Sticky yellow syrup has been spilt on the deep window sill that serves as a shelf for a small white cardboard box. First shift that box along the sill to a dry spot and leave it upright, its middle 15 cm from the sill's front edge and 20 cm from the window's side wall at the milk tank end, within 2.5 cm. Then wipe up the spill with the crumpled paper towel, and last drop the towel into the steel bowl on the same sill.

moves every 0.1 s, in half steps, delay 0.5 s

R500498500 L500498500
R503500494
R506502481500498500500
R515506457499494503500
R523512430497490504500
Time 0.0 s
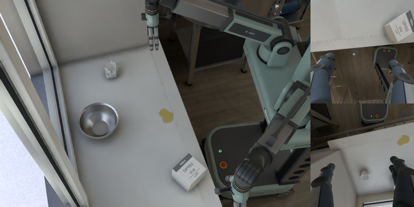C558 R502821540500600500512500401126t500425646i512574647m488574647e525770540 L573821352500600500487500599126t500575645i512426647m488426647e587771370

R530516406497486504500
R535518389497484504500
R537520384497484504500
R539520380497484504500
R538522381496484505500
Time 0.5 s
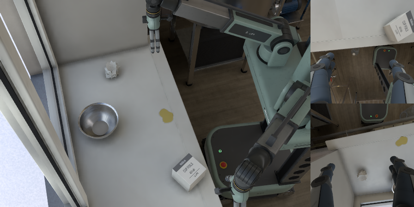C558 R504822535499600500515500401126t500425646i512574647m488574647e526770537 L573821352500600500487500599126t500575645i512426647m488426647e587771370

R539522380496484505500
R539522380496484505500
R539520380498484505500
R538520381498484505500 L499498503
R538520381496484505500
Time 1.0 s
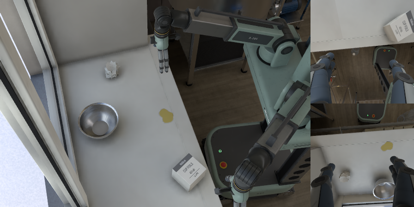C558 R512827507496600498528499404126t500425646i512574647m488574647e537776514 L573821352500600500487500599126t500575645i512426647m488426647e587771370

R538520381496484505500
R538520381496484505500
R538520381497484504500
R539520380496484505500
R539520380496484505500
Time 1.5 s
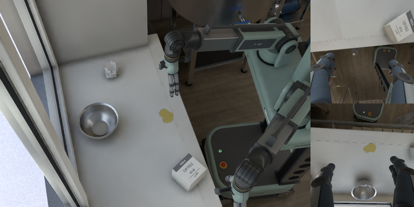C558 R520832479492600496540499408126t500425646i512574647m488574647e546780492 L573822352500600500487500599126t500575645i512426647m488426647e587771370

R538520381496484505500
R538520381496484505500
R539522383496484505500
R539522383496484505500
R539520383497484504500
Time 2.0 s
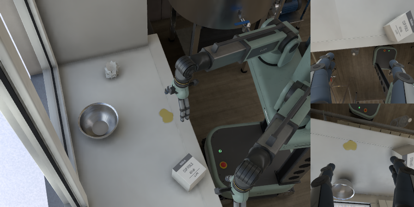C558 R529837452489599492551499414126t500425646i512574647m488574647e554784471 L573822352500600500487500599126t500575645i512426647m488426647e587771370

R538520381497482504500
R538522381497482504500
R533532390496484505500
R525544404496488505500
R515550432497492504500
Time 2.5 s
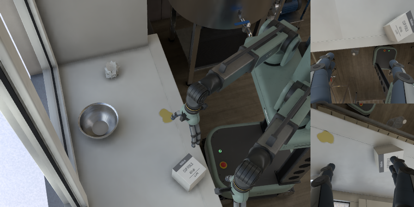C558 R536841427487599489560499420126t500425646i512574647m488574647e560788453 L573822352500600500487500599126t500575645i512426647m488426647e587771370

R504544461
R499530487
hold
hold
hold
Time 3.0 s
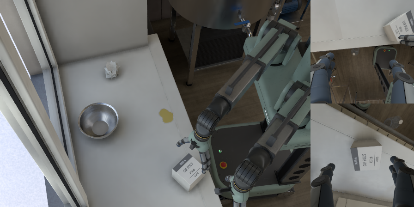C558 R543850400485598486569500428126t500425646i512574647m488574647e566796429 L573822352500600500487500599126t500575645i512426647m488426647e587771370

hold
hold
hold
R497496504
hold
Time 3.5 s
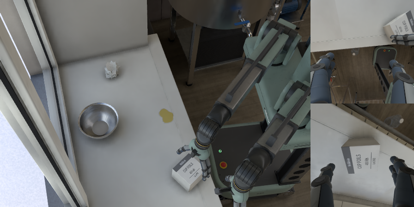C558 R543854398485598486570500428126t500425646i512574647m488574647e567799427 L573822352500600500487500599126t500575645i512426647m488426647e587771370

hold
hold
R498506501t500505500i500495500m500495500
R498516501
R495532498
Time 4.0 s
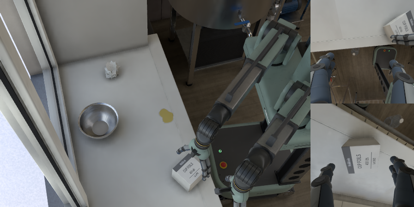C558 R543854399485598486570500428126t500425646i512574647m488574647e567799428 L573822352500600500487500599126t500575645i512426647m488426647e587771370

R492544498t500501500
R491552496t500505501i500497501m500497501
R491552496500498500500t500501500i500499500m500499500
R494542497t500504501i500496501m500496501
R495532498t500499500i500500499m500500499
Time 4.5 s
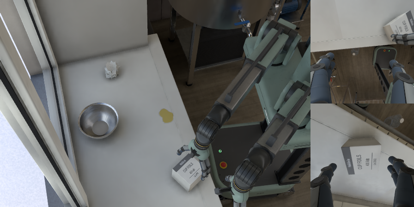C558 R543857398485598486570500428122t500430646i512569647m488569647e566801427 L573822352500600500487500599126t500575645i512426647m488426647e587771370

Rt500504501i500497501m500497501
R499506503t500498499i500502499m500502499
hold
Rt500503499i500496499m500496499
Rt500512500i500489500m500489500
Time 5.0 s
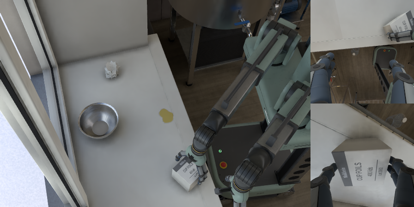C558 R541868397485598486570500429116t500433647i512566647m488566647e564810426 L573822352500600500487500599126t500575645i512426647m488426647e587771370

Rt500512500i500488500m500488500
Rt500509500i500488500m500488500
Rt500505500i500501500m500501500
Rt500496500i500499500m500499500
Rt500500501i500497501m500497501
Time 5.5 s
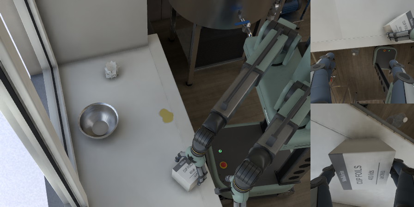C558 R541869397485598486570500429108t500437646i512562647m488562647e564811426 L573822352500600500487500599126t500575645i512426647m488426647e587771370

Rt500503502i500492501m500492501
R498496501t500505501
R498488501t500509500i500491500m500491500
R499476503
R501456502
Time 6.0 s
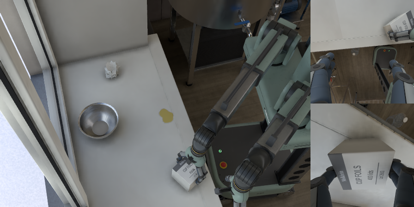C558 R541869397485598486570500429099t500441646i512557647m488557647e564811426 L573822352500600500487500599126t500575645i512426647m488426647e587771370

R501442502
R501442502
R499456503
R499474503
hold
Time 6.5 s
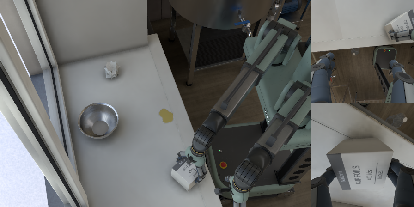C558 R541866397485598486570500429095t500442646i512554647m488554647e564808426 L573822352500600500487500599126t500575645i512426647m488426647e587771370

hold
hold
R494496515
R488496532
R476496561
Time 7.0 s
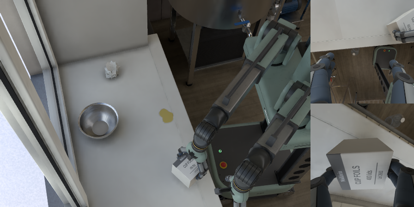C558 R541857397485598486570500429095t500442646i512554647m488554647e564802426 L573822352500600500487500599126t500575645i512426647m488426647e587771370

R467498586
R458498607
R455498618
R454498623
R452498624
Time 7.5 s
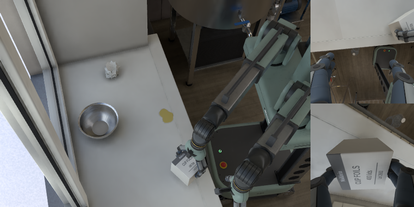C558 R539857402485598486570500429095t500442646i512554647m488554647e563802430 L573822352500600500487500599126t500575645i512426647m488426647e587771370

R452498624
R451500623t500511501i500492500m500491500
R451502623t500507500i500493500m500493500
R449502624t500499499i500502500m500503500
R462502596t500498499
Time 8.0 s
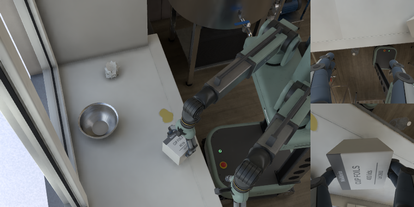C558 R529858427485598485571500429095t500441646i512553647m488553647e556802454 L573822352500600500487500599126t500575645i512426647m488426647e587771370

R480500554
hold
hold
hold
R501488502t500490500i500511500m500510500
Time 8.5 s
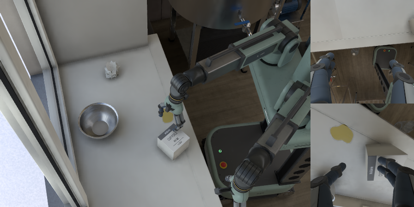C558 R519858454485598485571500429080t500450646i512547647m488547647e548803477 L573822352500600500487500599126t500575645i512426647m488426647e587771370

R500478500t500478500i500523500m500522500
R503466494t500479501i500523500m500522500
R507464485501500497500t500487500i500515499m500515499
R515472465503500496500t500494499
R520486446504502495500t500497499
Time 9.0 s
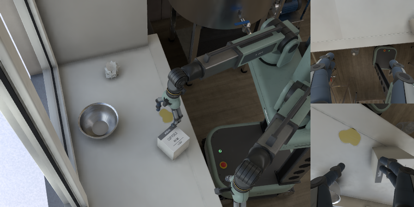C558 R518858456485598486570500429087t500448646i512551647m488551647e548803479 L573822352500600500487500599126t500575645i512426647m488426647e587771370

R526496431506502494500
R527500428507502492500
R529500427507502492500
R527502433506502494500
R520508450504502495500
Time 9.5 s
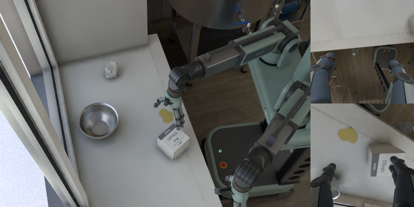C558 R520852451487598487570500429126t500426646i512574647m488574647e548797473 L573821352500600500487500599126t500575645i512426647m488426647e587771370

R511512471
R504510486
hold
hold
hold
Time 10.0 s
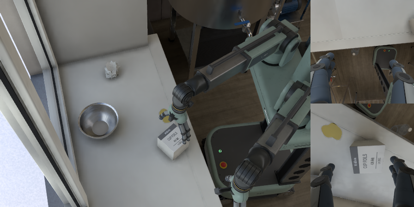C558 R526853435491599492569500428126t500425645i512574647m488574647e550797456 L573822352500600500487500599126t500575645i512426647m488426647e587771370

R499506503t500506500i500495500m500495500
R498518501
R500532500t500505500m500495500
R499544498t500501500m500499500
R498552496t500504502i500497501m500497501
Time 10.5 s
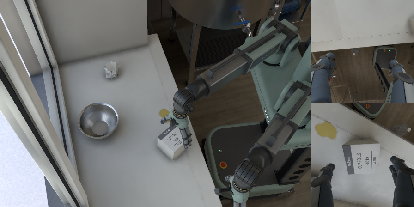C558 R527854433492599493569500427126t500425645i512574647m488574647e550798454 L573822352500600500487500599126t500575645i512426647m488426647e587771370

R496552497t500500501i500499500m500499500
R497544499t500504501i500496501m500496501
R498530501t500507501i500494501m500494501
R500516500t500500499i500501500m500501500
Rt500502500i500499500m500499500
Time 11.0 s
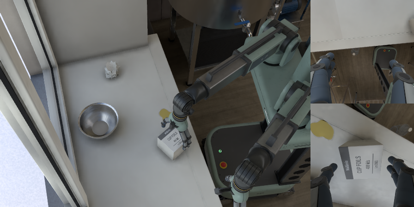C558 R526862433492599493569500427120t500431646i512568647m488568647e549805454 L573822352500600500487500599126t500575645i512426647m488426647e587771370

Rt500496499i500503499m500503499
Rt500503499i500497499m500497499
Rt500510499i500491499m500491499
R499498503t500511499i500490499m500490499
Rt500509499i500489499m500489499
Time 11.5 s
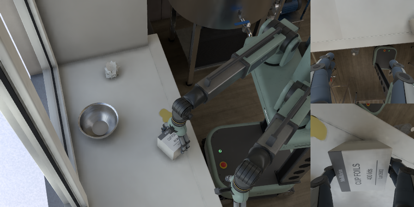C558 R526869432492599493569500427113t500435647i512565648m488565648e549811454 L573822352500600500487500599126t500575645i512426647m488426647e587771370

Rt500496500i500501500m500501500
Rt500499501i500500501m500499501
Rt500504502i500498501m500497501
Rt500510501i500491501m500491501
hold
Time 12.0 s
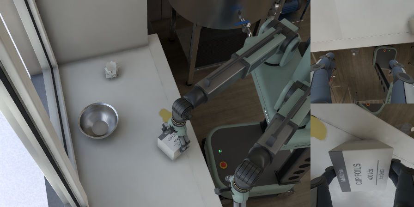C558 R526869432492599492569500427097t500443646i512557647m488557647e549811454 L573822352500600500487500599126t500575645i512426647m488426647e587771370

Ri500492500m500491500
Rt500508500
R501488502
R501476502m500493501
R500456500
